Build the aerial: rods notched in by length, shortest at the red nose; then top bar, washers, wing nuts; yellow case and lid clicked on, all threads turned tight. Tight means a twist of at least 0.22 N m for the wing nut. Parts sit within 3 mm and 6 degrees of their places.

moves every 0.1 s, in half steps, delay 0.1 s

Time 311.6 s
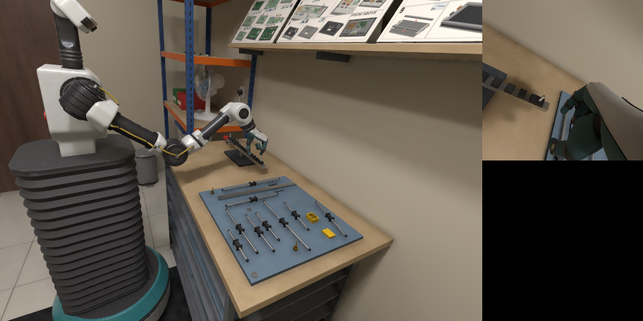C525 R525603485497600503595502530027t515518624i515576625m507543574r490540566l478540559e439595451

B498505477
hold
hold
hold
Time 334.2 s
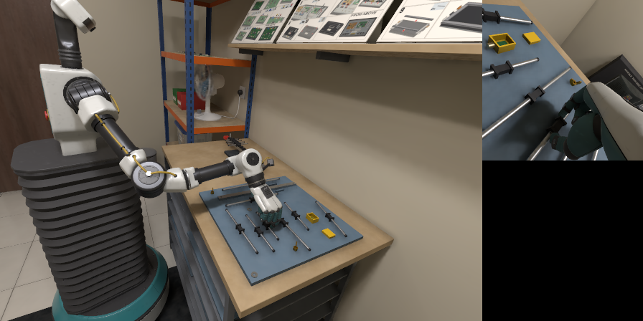C525 R533628399500600500570500428015t515525624i516567625m507544569r490540561l479539555e438593393

R486458553500484500500m500500497r500501497l500501498
R479454579501474499500
R475456594503468500500m500500497
R471458599501466501500m500501498r500501499l500501499
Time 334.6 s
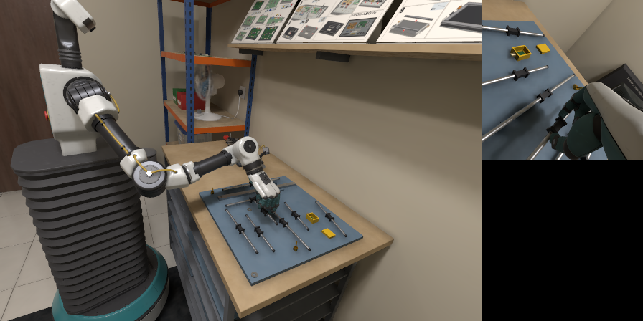C525 R531619410500600500577500436015t515525624i515567625m507544565r490541558l479540552e438593394

R472460600501466501500
R474460601500468500500
R474462601500468500500r499501499l500501499
R474464596500468500500
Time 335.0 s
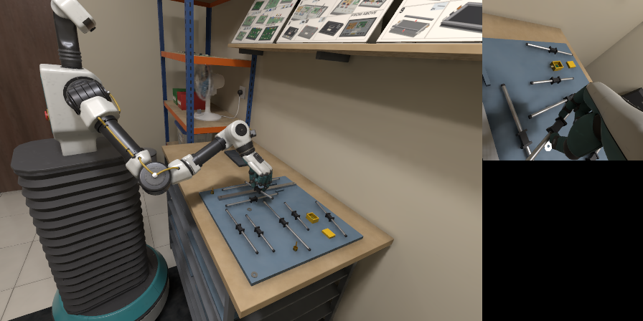C525 R525610431500600500590500456016t515525624i515567625m507544563r490541557l478541552e439598404

R477470577501474501500
R484478556501482501500
R491488530500490500500
R495498512
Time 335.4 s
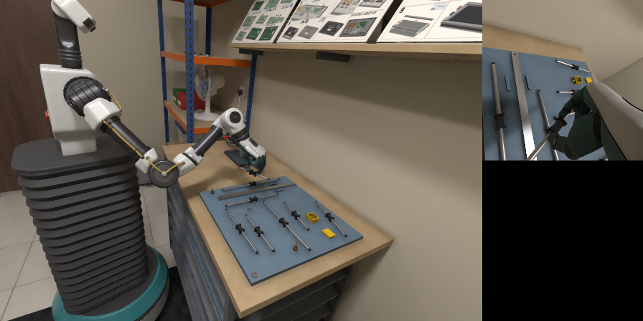C525 R521603448500600500596500473016t515525624i515567625m507544563r490542556l478542551e441602418

R499502499501498501500
hold
hold
hold
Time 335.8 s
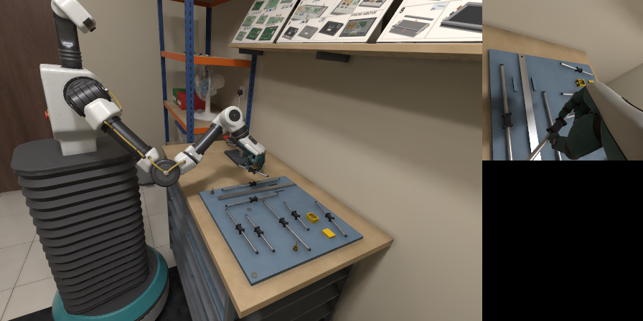C525 R520603450499600500597501475016t515525624i515567625m507544563r490542556l478542551e441602420

hold
R500502494
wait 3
B503497500
B511488501
B521478501
